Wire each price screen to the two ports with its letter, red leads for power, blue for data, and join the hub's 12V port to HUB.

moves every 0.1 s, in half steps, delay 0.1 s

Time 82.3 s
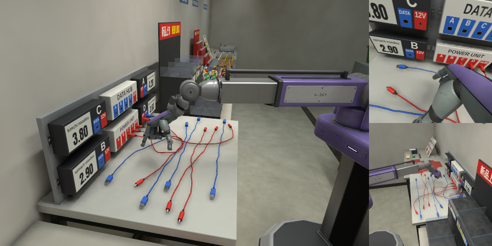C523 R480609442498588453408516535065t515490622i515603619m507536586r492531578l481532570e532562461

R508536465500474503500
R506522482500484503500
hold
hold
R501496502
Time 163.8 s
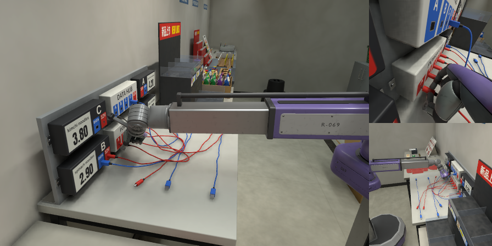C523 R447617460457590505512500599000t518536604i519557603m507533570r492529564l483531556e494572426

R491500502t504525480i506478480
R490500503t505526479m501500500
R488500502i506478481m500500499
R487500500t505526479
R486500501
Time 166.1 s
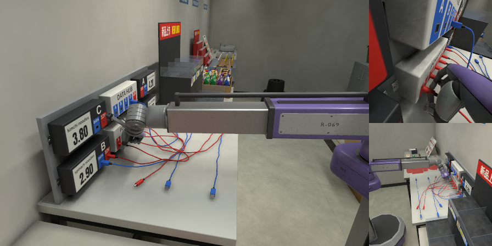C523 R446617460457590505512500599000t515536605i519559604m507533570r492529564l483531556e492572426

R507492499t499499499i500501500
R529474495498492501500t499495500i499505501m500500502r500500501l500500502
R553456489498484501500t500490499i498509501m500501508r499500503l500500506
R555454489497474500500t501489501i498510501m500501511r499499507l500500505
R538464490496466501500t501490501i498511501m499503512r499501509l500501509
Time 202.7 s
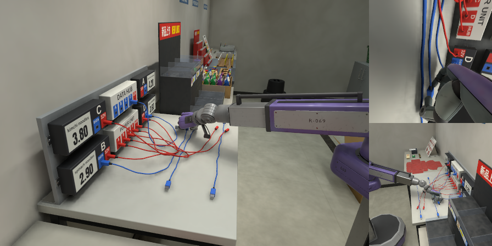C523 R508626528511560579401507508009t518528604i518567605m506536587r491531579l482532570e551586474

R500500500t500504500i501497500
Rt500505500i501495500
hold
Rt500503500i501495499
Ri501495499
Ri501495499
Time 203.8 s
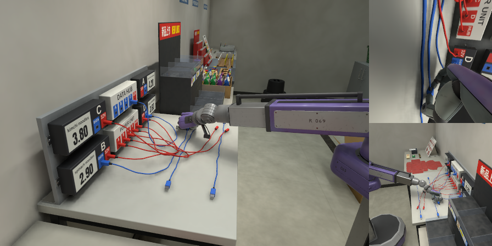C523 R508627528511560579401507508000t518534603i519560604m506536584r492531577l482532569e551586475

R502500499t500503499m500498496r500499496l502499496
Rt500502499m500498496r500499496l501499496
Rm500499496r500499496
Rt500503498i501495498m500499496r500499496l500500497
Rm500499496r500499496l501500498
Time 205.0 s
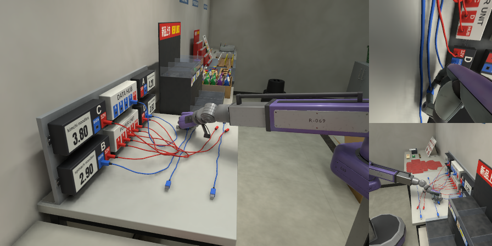C523 R508623528509560579400507506000t518535604i519559604m507532571r492528566l483531558e552582475

R496408488500478500500t500504498i501495498r500501498
R491398482498470501500t500504497i501495497r500501498
R488394479500466503500t500505496i501493496r500501498
R486396476500464503500t501507496i502492495
R483398472498462501500t501507496i502491495
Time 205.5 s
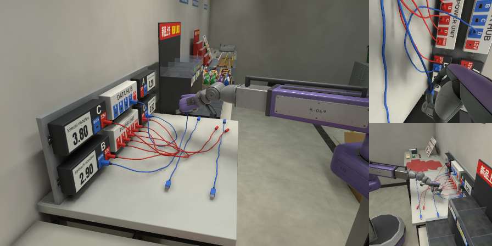C523 R505599524491560579402507484000t518535604i519560604m507532570r492529564l483531557e557561476

R475408466498460501500t501509495i502490494
R468418456498460501500t501510494i502489493
R461438447498460501500
R454452439498460501500i502489494
R447468430498460501500
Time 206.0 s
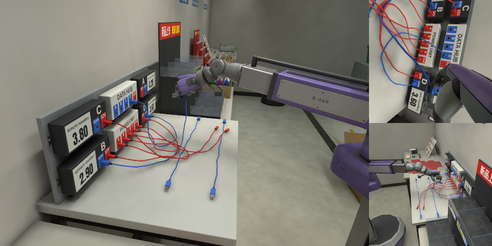C523 R497579513465561571413506451000t518535604i520560604m507532570r492529564l483531557e557546477

R441480422497460500500
R435490419497462500500
R434496417497462500500
R433498415497462500500
R434498417497462500500
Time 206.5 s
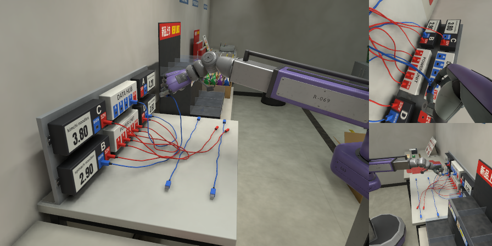C523 R482575495445562556431505427000t518535604i519560604m507532570r492529564l483531557e548543474

R433500415497462500500
R431504419497462500500
R427518433497462500500
R420532451497462500500
R429540475497468500500
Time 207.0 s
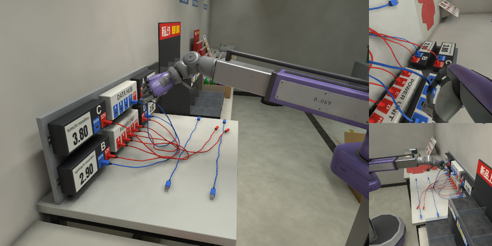C523 R462577473429563533461504408000t518535604i519560604m507532570r492529564l483531557e526545472

R444540494499476498500
R470526501499486498500
Rt501506496i501492496r499500498l501500500
Rt501503498i501495498
R503498500
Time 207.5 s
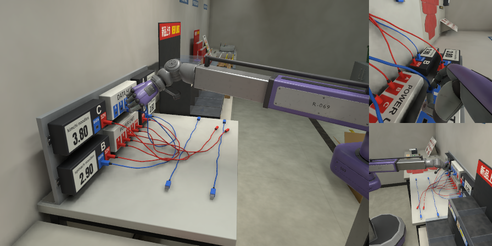C523 R452584470426564521475504403000t518535604i519560604m507532570r492529564l483531556e516550476

Rt500503497
Rr500500499
hold
R503496500
hold
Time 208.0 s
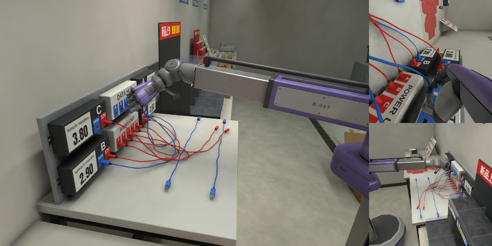C523 R452584471426564521475503403000t518535604i519560605m507532570r492529564l483531556e516550476

hold
hold
R493498501504498505500
R484498502505496506500
R484500502504496505500
R488498502
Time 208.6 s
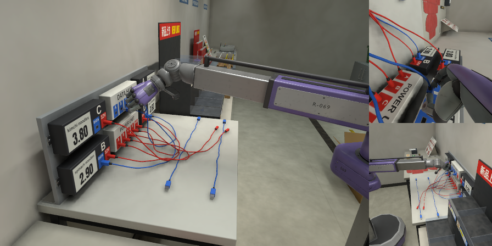C523 R450583471424561521477505403000t518535604i519560605m507532570r492529564l483531556e514550476

R491498502
R491498502
R491500502t500504498i500494497
R490500500t500505497i501493496
Rt500506496i501492495
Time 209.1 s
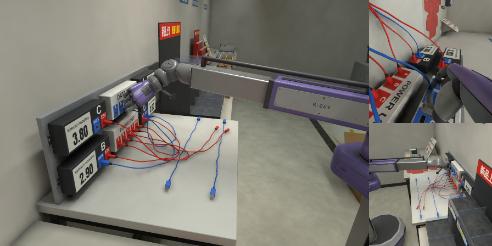C523 R448583472423561521477505403000t519535604i519560604m507532570r492529564l483531556e512550477

R496500501t500508496i502491495
Rt500509495i502490494
Rt500510495i502489494
hold
R497500500t501517490i502483489m500500502r500501500l500500502
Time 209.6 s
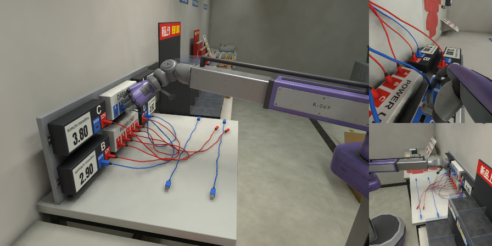C523 R447583472423561521477505403000t519535604i520560604m507532570r492529564l483531556e512550477

R493500501t502525482i504477481
R490502500i505477481m500500501r500500499
R487502500t503527480i505477480m500500499
R487502500i505477481l501500500
R484504500
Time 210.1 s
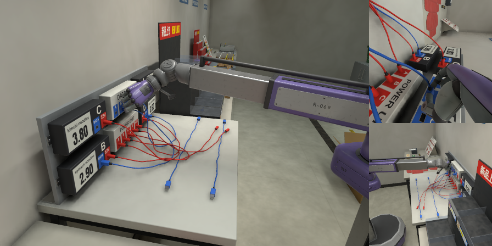C523 R447583472423561521477505403000t519535604i519558603m507532571r492529564l483531557e511550477

R481504502
R478506502
hold
R483506501
hold
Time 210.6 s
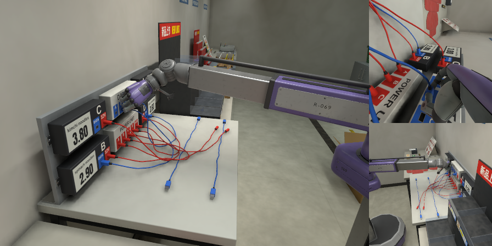C523 R446583472423561522477505403000t520535604i519558603m507532570r492529564l483531557e510550477

hold
R481506502
R478506502
hold
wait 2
R480508503
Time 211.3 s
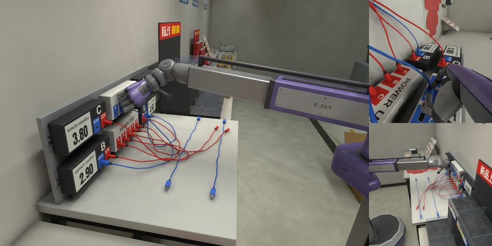C523 R445583472423561522477506403000t520535604i519558603m507532570r492529564l483531557e509550477

R477508503
hold
R480508503
R491504502
R503502500t501521486i504482487
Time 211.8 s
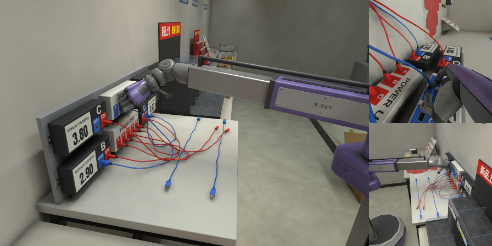C523 R445583472423561522477506403000t520535604i519558602m507532570r492529564l483531557e509550477

R507500499t500508495i501493496
R509498498t501500499i500501500r500500501
Rt501499499r500500499
Rt501498499r500500499
R504496499i500500499r500500499
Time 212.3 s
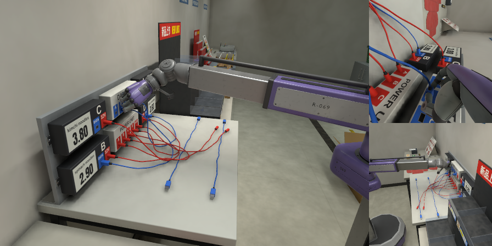C523 R446583472424561521477505403000t520534605i519561604m507532570r493529564l483531557e511550477

R507492499t501498499
R522472495501508502500t500495500i500504500m500500502r500500501l500500502
R541452493501518502500t499495500i499506501m500502506r499500503l500500506
R567448495500528500500t498497500m500502509r499501509l500500505
R584462503500536500500t498500500i499502501m500502509l500501509
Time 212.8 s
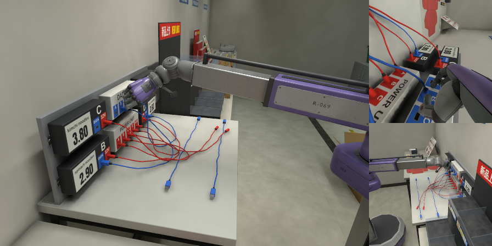C523 R452577471425560528469505405006t520528604i518565604m507533574r492529567l483531560e520544472

R589478522502540499500l500500504
R587494538502540499500t499501500r500501503
R584502551502540499500m500501503r500501503l500501502
R583506554503540500500
R581510553503542500500m499501503r499501503l500501506
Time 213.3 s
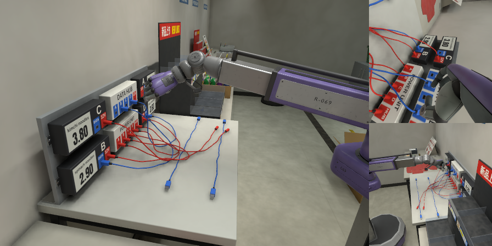C523 R474574480439561551439506421007t518529604i518566605m507535582r492530575l482531566e543543466

R579516555502542499500m499501503
R578522553502542499500m500501503
R577528552502542499500m500501503
R575536550502542499500
R573542547500540497500
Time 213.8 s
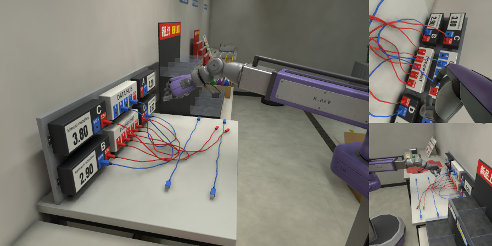C523 R494579494461560570415507447007t518529604i518566605m506536586r491531578l482532570e558548463

R571546548500540497500
R570548547500542497500
R570552547503542498500
R570552547503542498500
R571552548500542497500
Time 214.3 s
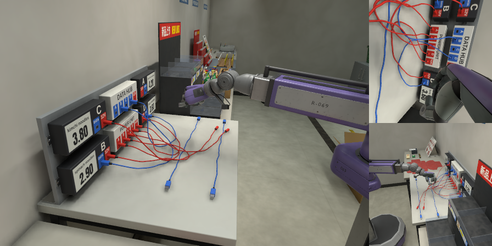C523 R513592507488560579402508480007t518529604i518566605m506536587r491531578l482532570e567558461

R570552547500540497500
R569554548500540497500
R569556548500542497500
R567564546500542497500
R565570543500540497500
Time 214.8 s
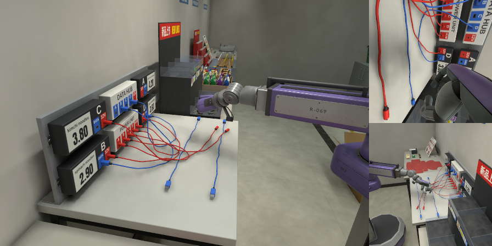C523 R532605519517560578401509515007t518529604i518566605m506536587r491531578l482532570e571569464

R554566536500536497500
R541556529500528497500
R522534515499516498500
hold
hold
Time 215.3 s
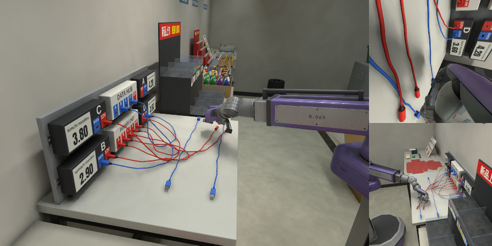C523 R543618526535560572407510537007t518529604i518566605m506536587r491531578l482532570e571578467

R500500500
hold
R500500500
hold
R499500498
hold
hold
R500500500
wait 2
R507514512502502499500
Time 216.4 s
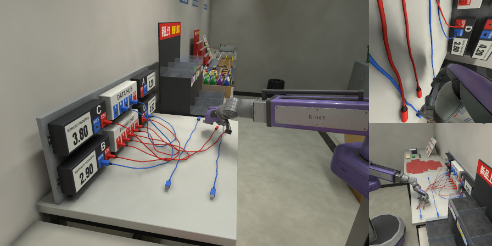C523 R543619526535560572408510537007t518529604i518566605m506536587r491531578l482532570e571578467

R511532524502504499500
R511540524
R508536517500502500500
R503522508
hold
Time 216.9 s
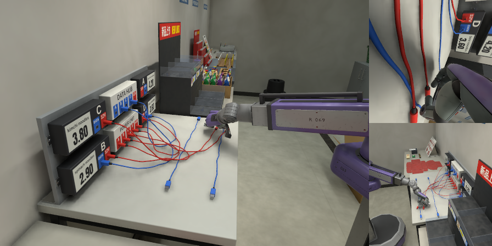C523 R545625530537560571408510539007t518529604i518566605m506536587r491531578l482532570e571584470

hold
Rt500502500i500499501
Rt500505500i501496500
hold
Ri501495499
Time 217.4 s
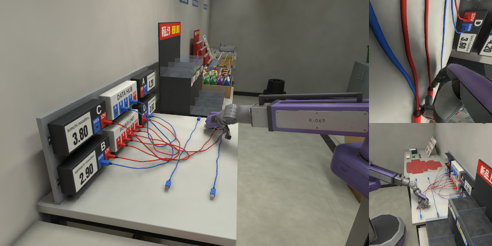C523 R545626530537560571408510539004t518532604i518565605m506536587r491531578l482532570e571585470

Rt500502500i501495499
hold
Rt500502500i501495499
Rt500501500i499500500
Rt500500498i500498499m500500499l500501500
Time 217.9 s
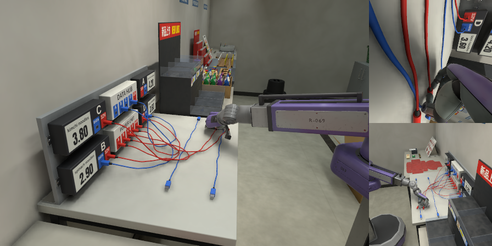C523 R545626530537560571408510539000t518535605i519559604m506536587r491531578l482532570e571585470

Rt500503497i500496498m500499496r501499496l501500497
Rt501502498i501496498m500498496l502499496
R500500500m500498496r500499496l502499496
Rm500498496r500499496l501499496
Rt500502499m500498496r500499496
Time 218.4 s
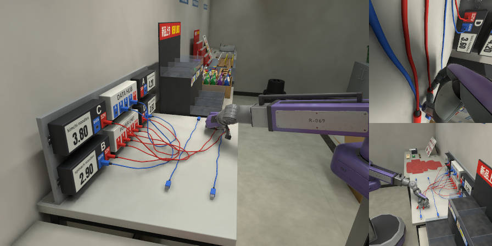C523 R545627530537560571408510539000t518535603i519559604m506534582r492530575l483531566e571585470

Rm500499496r500499496l500500497
Rt500503498i501496498m500499496r500499496l501500497
Ri501495498m500499496r500499496l501500497
Rt500504498i501494497m500499496r500499496l501500497
Rm500499496r500499496l500500497
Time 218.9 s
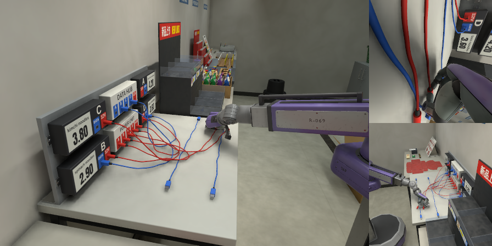C523 R545626530537560571408510539000t518536604i519559604m506532576r492529570l483531561e571585470

Rt501505497m500500496r500500496
R500486500500496500500i501494497r500500496l500500498
R499456498500490500500m500500497
R490436497500480500500t500504497i501495497r500500497
R476432496500470500500t499502499i500497499m500500499r500501498
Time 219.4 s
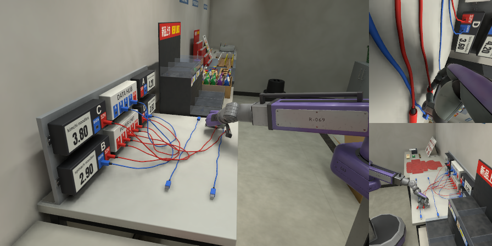C523 R544621530534560573407510535000t518536604i519559604m507532571r492528565l483531557e573579471

R464442493501464502500t499501499m500501502r500501499l501500502
R455456492500462503500t500502498i500496498r500501500l501500503
R451462493498460501500t500503498i501495497
R451466493498458501500i501494497m500500499r499500498l501500501
R451464493500458503500t500504497
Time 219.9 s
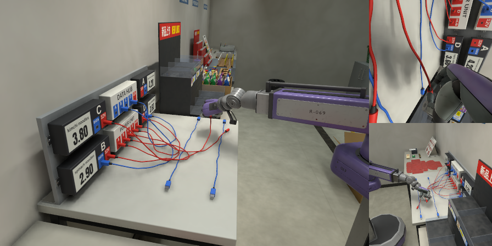C523 R533609529509560579401510503000t518536604i519559604m507533572r492529566l483531558e575570474

R451466493500460503500t500505497i501493497l500500499
R451466493498458501500m500500499
R451466493498458501500
R450464491498458501500i501494496m500500499r500500498
R450466491498458501500
